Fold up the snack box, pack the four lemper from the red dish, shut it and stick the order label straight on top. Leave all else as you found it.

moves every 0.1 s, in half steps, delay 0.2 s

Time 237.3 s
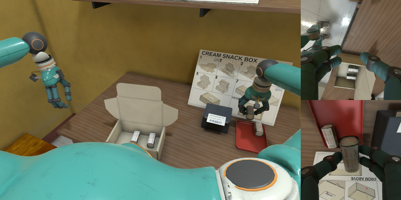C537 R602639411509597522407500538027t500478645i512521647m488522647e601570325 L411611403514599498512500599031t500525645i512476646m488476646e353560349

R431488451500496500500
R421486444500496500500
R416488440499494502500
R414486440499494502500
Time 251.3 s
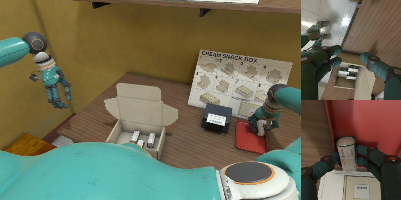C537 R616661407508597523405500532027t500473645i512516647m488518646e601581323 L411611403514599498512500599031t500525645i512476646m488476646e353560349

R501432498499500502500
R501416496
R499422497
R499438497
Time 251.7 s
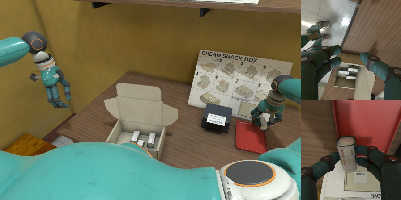C537 R616650407507597523405500532027t500473645i512516647m488518646e602575322 L411610403514599498512500599031t500525645i512476646m488476646e353560349

R501464498
hold
R500498500
hold
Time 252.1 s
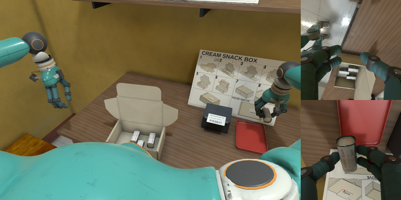C537 R616639406507597523405499532027t500473645i512516647m488518646e604569319 L411611403514599498512500599031t500525645i512476646m488476646e353560349

hold
R485498495
R467496492
R442494484501498503500
R419492479501498504500
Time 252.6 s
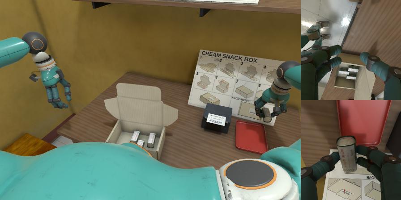C537 R615639406507597523405499532027t500473645i512516647m488518646e604569319 L411611403514599498512500599031t500525645i512476646m488476646e353560349

R403490474500498506500e506478481
R397488474502500507500
R400488473502500507500
R398492472500498506500
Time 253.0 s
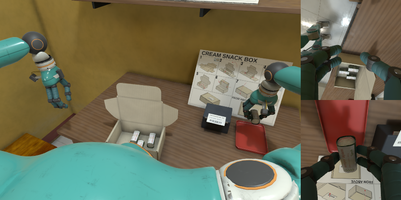C537 R599637402504597524405497530027t500473645i512516647m488518646e605566315 L411611403514599498512500599031t500525645i512476646m488476646e353560349

R399490475500498506500
R397488474502498507500
R397488474502498507500
R398488472500498506500e492494520
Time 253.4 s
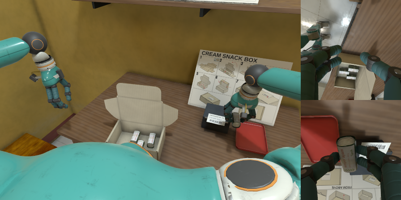C537 R577635396500597525405492530027t500473645i512516647m488517646e606564314 L411611403514599498512500599031t500525645i512476646m488476646e353560349

R399488475500500506500e487494527
R400490473502500507500
R399488475502498507500
R400490473500498506500
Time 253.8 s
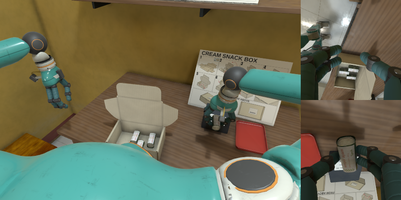C537 R555632390496596526405488529027t500473645i512516647m488517646e604563318 L411611403514599498512500599031t500525645i512476646m488476646e353560349

R399490475502498507500
R399490475502498507500
R398492479502498507500e456506560
R398498485500500506500e449508564
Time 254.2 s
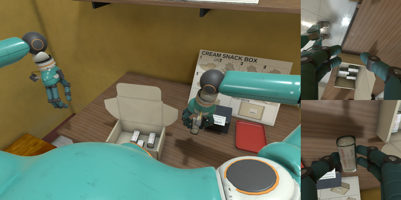C537 R535630385492596528405484528027t500473645i512516647m488517646e599565327 L411611403514599498512500599031t500525645i512476646m488476646e353560349

R399506496502500507500e442518566
R398512506501498509500e436524564
R398520512501498509500e432528563
R399520515504498508500
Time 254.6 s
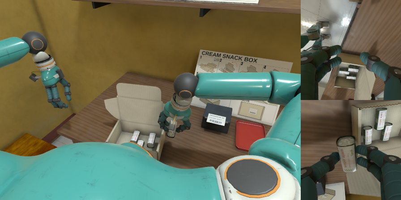C537 R510629381486595529406478527027t500473645i512516647m488517646e588567340 L411610403514599498512500599031t500525645i512476646m488476646e353560348

R399522515504498508500
R399520515503498509500
R401518515503498509500
R410518514502498507500
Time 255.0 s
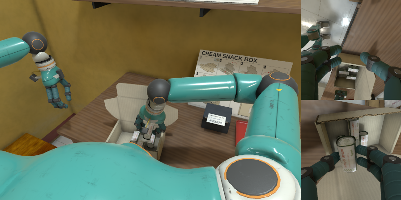C537 R488634384481593530407473525027t500473645i512516647m488517646e572574352 L411611403514599498512500599031t500525645i512476646m488476646e353560349

R432514510502498507500
R456508505
R480504502
hold
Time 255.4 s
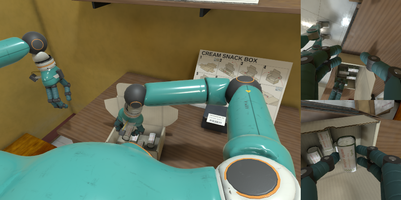C537 R469638387475592531409467524027t500473645i512516647m488517646e557579359 L411611403514599498512500599031t500525645i512476646m488476646e353560349

R500500500
Rt500508498i500493497m500495499
hold
hold
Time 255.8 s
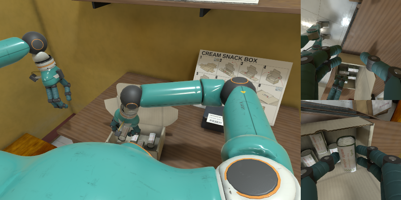C537 R466638387474591531409466524027t500473645i512516647m488517646e555580360 L411611403514599498512500599031t500525645i512476646m488476646e353560349

R499510502
R501524503502502501500
R503542505
R500554506e499526497
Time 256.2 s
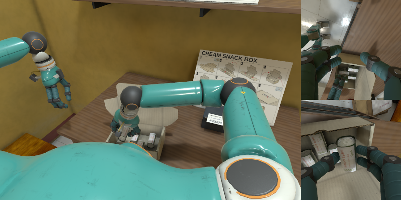C537 R466640387474591532409466524027t500473645i512516646m488518646e555580360 L411611403514599498512500599031t500525645i512476646m488476646e353560349

R498556508
R495552509
R495548509
R493542508
